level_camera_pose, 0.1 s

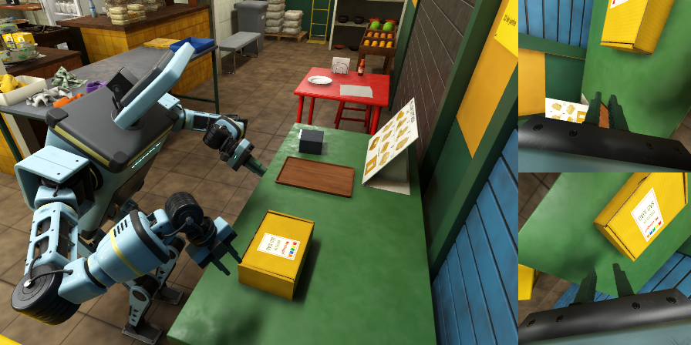R -63 642 517, 45 89 5, 70 -39 59, 30. L 17 642 932, 81 50 -31, -47 86 18, 14. Base. Camera 810, 1 57 82, 100 -1 0
R484661379545589505570461559030 L504660483581550469453586518014 B500500500

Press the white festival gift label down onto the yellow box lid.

R481660374546588508573457553030
